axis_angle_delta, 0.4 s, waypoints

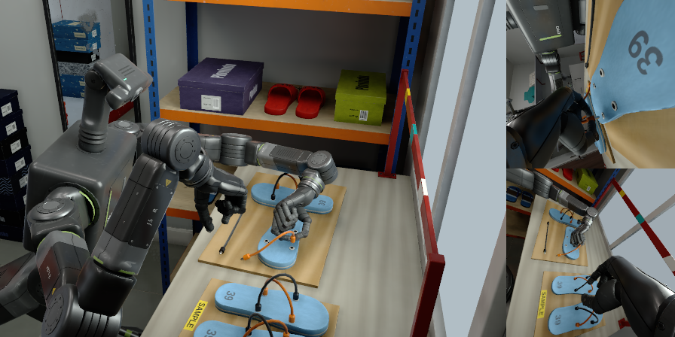R 427 -281 255, 0 1 -100, 67 74 1, 11, tips 15 29 124, 15 65 125, 6 44 74, -10 40 66, -21 39 60. L 578 -43 53, 17 -81 -56, 98 21 0, 2, tips 18 -34 106, 18 -56 108, 6 -45 63, -10 -43 56, -22 -42 50. Base. Camera 537 -1055 766, -5 89 -45, 100 8 3

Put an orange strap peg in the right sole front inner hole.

right position: 0.0 0.0 0.0; rotation: -0.01 0.13 -0.99 0.6; gripper: 1.1; thumb: 0.0 0.0 0.0; index: 0.0 0.0 0.0; middle: 0.0 0.0 -0.1; ring: 0.0 0.0 0.0; little: 0.1 0.0 -0.1
left position: 0.0 0.0 -0.2; rotation: -0.94 0.34 -0.03 1.1; gripper: 0.0; thumb: 0.0 -0.5 -0.2; index: 0.1 0.6 -0.3; middle: 0.0 0.0 0.0; ring: 0.0 0.0 0.0; little: 0.1 0.0 0.0
base: 0.0 0.0 0.0
